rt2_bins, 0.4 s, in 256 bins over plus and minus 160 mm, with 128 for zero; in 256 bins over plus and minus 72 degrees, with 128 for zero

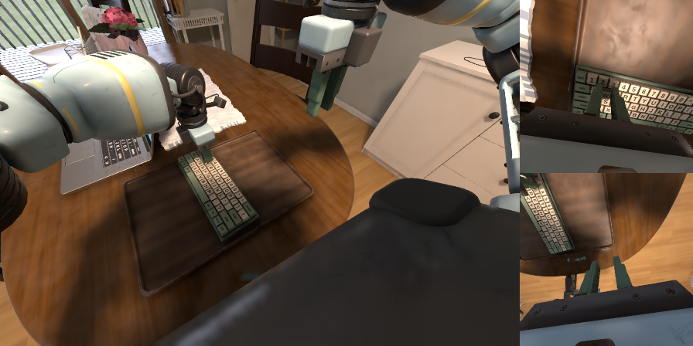R 409 -268 258, -1 1 -100, 12 -99 -1, 25. L 598 -68 55, 1 0 -100, -99 -12 -1, 16. Base. Camera 212 -36 430, 53 -29 -79, -48 -88 0

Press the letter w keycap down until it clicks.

0 128 128 128 128 128 128 195 128 130 129 128 128 128 183 128 128 128
